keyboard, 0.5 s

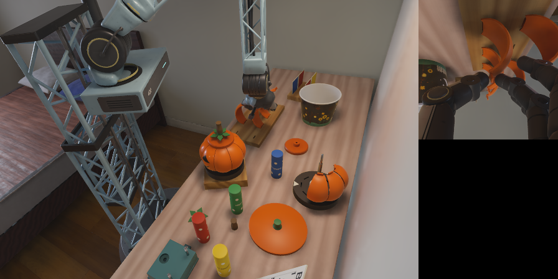R 152 669 1000, 19 77 61, -83 -20 51, 8, tips 0 -11 175, 30 51 178, 0 20 178, -30 50 178. Base. Camera 818, -9 64 77, 99 14 0

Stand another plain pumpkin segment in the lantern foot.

> x8 thumb 0 6 -1 middle 0 -8 -3
